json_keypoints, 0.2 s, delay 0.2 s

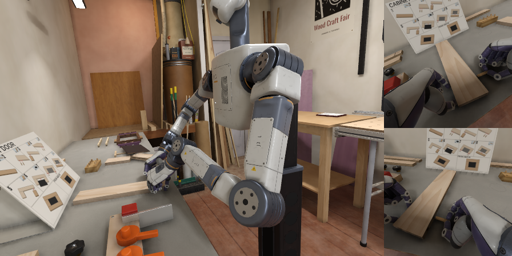R 406 -188 2, 3 55 -84, 100 -7 0, 0, tips 18 36 106, 19 54 108, 7 45 64, -10 42 58, -22 41 52. L 396 -59 15, -2 -34 -94, -100 6 0, 19, tips 15 -23 124, 15 -71 126, 6 -44 74, -10 -40 66, -22 -39 59. Base. Camera 428 682 386, -24 -95 -18, -96 26 -8
{"right": {"points": [401.9, -254.1, 102.6, 396.1, -187.7, 2.3, 416.1, -189.0, 2.2], "thumb": [17.8, 35.6, 105.7], "index": [19.2, 53.8, 108.1], "middle": [6.7, 44.9, 64.4], "ring": [-10.4, 41.8, 57.6], "little": [-21.6, 40.9, 52.5]}, "left": {"points": [398.7, -18.6, 128.1, 376.9, -58.2, 15.2, 415.9, -60.5, 15.2], "thumb": [14.8, -23.0, 124.3], "index": [15.2, -70.6, 125.7], "middle": [6.1, -43.7, 74.5], "ring": [-9.7, -40.1, 66.4], "little": [-21.6, -38.9, 59.2]}, "base": [0.0, 0.0, 0.000]}

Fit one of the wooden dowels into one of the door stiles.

{"right": {"points": [402.2, -246.4, 102.4, 396.3, -180.0, 2.1, 416.2, -181.3, 2.0], "thumb": [18.3, 39.3, 104.0], "index": [19.5, 50.4, 106.2], "middle": [6.7, 44.4, 64.6], "ring": [-10.1, 41.6, 57.7], "little": [-21.2, 40.9, 52.4]}, "left": {"points": [398.7, -20.3, 128.1, 376.8, -59.9, 15.3, 416.3, -62.2, 15.3], "thumb": [14.1, -22.1, 124.0], "index": [15.1, -70.4, 125.7], "middle": [6.0, -43.7, 74.7], "ring": [-9.7, -40.2, 66.6], "little": [-21.5, -38.9, 59.1]}, "base": [0.0, 0.2, 0.000]}
